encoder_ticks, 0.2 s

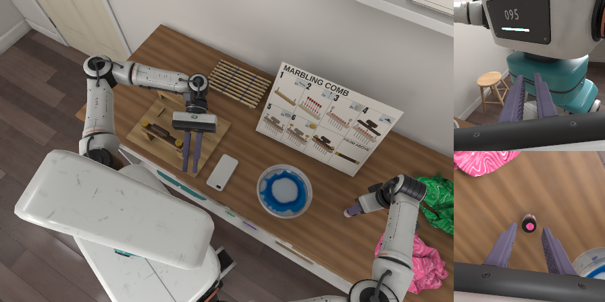R joints 109 33 -124 60 -64 79 136, 593 -316 94, 0 0 -100, -89 45 0, 46. L joints 94 62 -98 113 -14 85 87, 235 115 244, -70 -67 -25, -69 72 1, 17. Torso joints 298. Base. Camera 145 -154 993, 26 29 -92, 75 -66 0
3290,2426,638,2729,1317,2947,3595,46,3122,2759,936,3339,1890,3010,3041,17,298,0,0,2048

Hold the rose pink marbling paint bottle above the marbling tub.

3271,2423,637,2732,1312,2926,3604,46,3122,2759,936,3338,1890,3010,3041,17,298,0,0,2048
